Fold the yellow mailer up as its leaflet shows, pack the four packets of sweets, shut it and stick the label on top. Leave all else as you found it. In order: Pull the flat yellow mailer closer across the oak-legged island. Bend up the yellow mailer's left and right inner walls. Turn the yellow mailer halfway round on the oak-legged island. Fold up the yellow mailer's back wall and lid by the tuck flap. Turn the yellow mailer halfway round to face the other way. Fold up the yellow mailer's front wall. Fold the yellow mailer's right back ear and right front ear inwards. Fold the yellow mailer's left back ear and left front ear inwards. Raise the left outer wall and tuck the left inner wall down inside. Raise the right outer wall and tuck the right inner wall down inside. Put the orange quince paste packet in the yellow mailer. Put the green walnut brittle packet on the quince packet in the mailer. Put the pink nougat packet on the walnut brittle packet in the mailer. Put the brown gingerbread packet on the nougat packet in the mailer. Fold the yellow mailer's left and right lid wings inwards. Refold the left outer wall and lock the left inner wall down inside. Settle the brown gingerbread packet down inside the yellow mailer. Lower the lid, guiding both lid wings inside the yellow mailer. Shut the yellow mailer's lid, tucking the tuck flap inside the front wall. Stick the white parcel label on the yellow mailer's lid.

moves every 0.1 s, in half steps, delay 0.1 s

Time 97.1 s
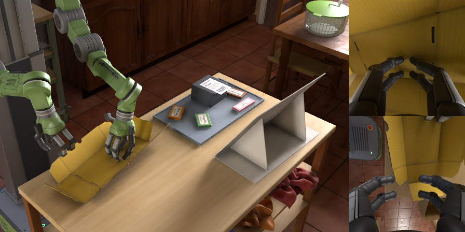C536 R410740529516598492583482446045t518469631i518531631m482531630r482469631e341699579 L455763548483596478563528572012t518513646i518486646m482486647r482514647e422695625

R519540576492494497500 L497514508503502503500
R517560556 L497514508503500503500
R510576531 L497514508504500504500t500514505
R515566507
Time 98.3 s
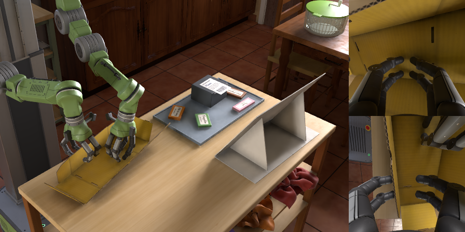C536 R430754532510599494585489449035t518470631i518522629m482522629r482472630e355699573 L455763548481596480563528572012t518514646i518486646m482486647r482513646e423694624

R539514477499500496500t500519492i500481489m500481489r500527487 Lr500502501
R516508493t500512495i500488494m500488494r500516493 Lt501512504
R473490518500500500500t500505500i500496501m500496501r500504501e477510514 Lt501511504
R451468530500500503500t500498502i500503503m500503503r500496504e463506522
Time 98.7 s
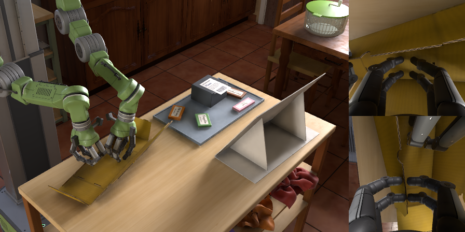C536 R430753532511599494585488449007t518485626i518508624m482508623r482491622e357700572 L455763548481596480563528572012t518514646i518486646m482486647r482513646e423694624

R455450528501500504500t500495501i500504501m500504501r500494503 Lr500502501
R469444508503500503500t500499500i500501500m500501500r500498501 Lt501511504
R477446478506500503500t500497501i500505501m500505501r500495501 Lt501510504r500502501
R480460453508500503500t500496502i500509504m500509504r500493503
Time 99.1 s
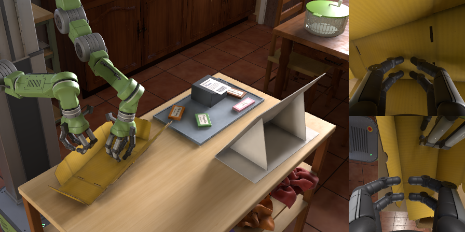C536 R423742531510599496585490448015t518481627i518512625m482512624r482485625e353697573 L455763548481596480563528572012t518514646i518486646m482486647r482514646e423693624

R482478432510498502500t500496503i500510505m500510505r500492504
R482492423510498502500i500508504m500508504r500494504 Lt501510504r500503501
R481496422510500502500t500499502i500505503m500505503r500496503
R480496420510500502500
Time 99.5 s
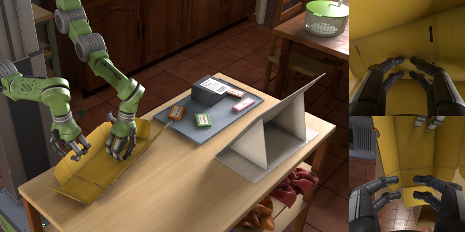C536 R420741516508600503586495449027t518478630i518521629m482521629r482478629e357693564 L455763548481596480563528572012t518514646i518486646m482486647r482514646e423693624

R481496422508500500500
R482496423507500502500 Lr500503501
R481496422508500503500 Lt501510503
R485496437507500502500
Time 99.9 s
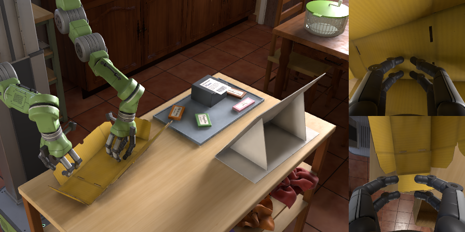C536 R416740497507599512586500448029t518477630i518522630m482522630r482478630e362687551 L455763548481596480563528572012t518514646i518486646m482486647r482514646e423693624

R492498471 Lt501509503r500503501
hold
hold
hold
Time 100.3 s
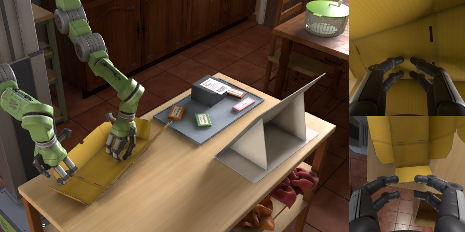C536 R415740496507599512586500449029t518477630i518522630m482523630r482478630e362686548 L455763548481596480563528572012t518514646i518486646m482486647r482514646e423693624

R501498501
Rt500499501i500501501m500501501r500499501
Rt500489506i500511507m500511507r500489507
Rt500464511i500536513m500536513r500464513
Rt500440503i500563505m500563505r500437505 Lr500504501
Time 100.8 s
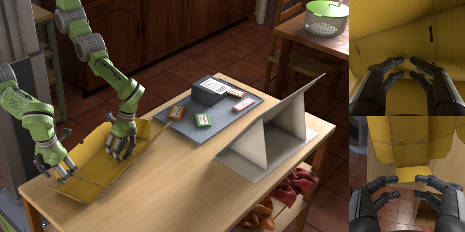C536 R415740496507599512586500449041t518471635i518528635m482528635r482472635e362686548 L455763548481596480563528572012t518514646i518486646m482486647r482514646e423693624

Rt500438491i500566492m500565492r500435492 Lt501508503
Rt500459487i500544487
Ri500522488m500522488r500478488
Rt500493495
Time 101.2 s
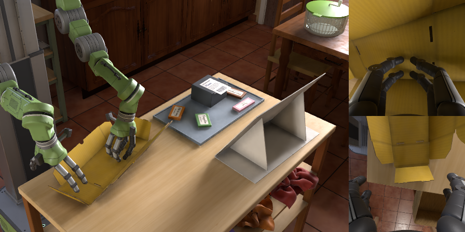C536 R415740496507599512586500449126t518404630i518597633m482597632r482403633e362686548 L455763548481596480563528572012t518514646i518486646m482486647r482514646e423693624

Lr500503502
R503500500501500501500
R521510499505494509500
R541518497508490517500 Lr500504502
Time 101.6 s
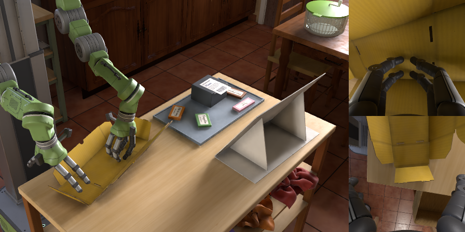C536 R417741496504599514587503450126t518400628i518602629m482602629r482398629e365685546 L455763548481596480563528572012t518514646i518486646m482486647r482514647e423693624

R550524494511490520500
R544528497509490516500
R525538501504494510500 L494518508
R510546505
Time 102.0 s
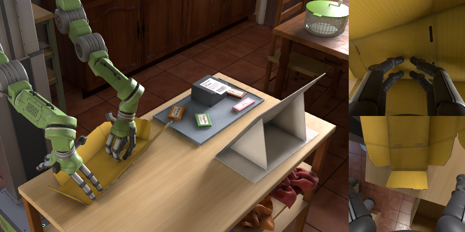C536 R425747495491597521588518457126t518400628i518602629m482602629r482398629e378677537 L455763548481596480563528572012t519513646i518486646m482486647r482514647e423693624

R505548511
R508544517e501530510 Le501504499
R505530528 L494520508
R496516540
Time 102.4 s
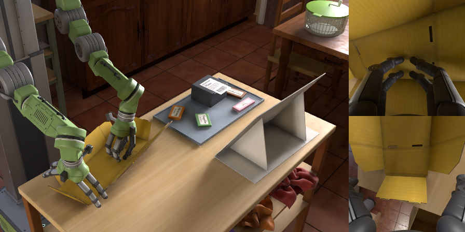C536 R426756498491597520588518456126t518400628i518602629m482602629r482398629e378683540 L455763548481596480563528572011t519513646i518486646m482486647r482513646e423693624

R479504539 Lr500505502
R464502532 L493520507t500509503r500506502
R470504520
Ri500496504
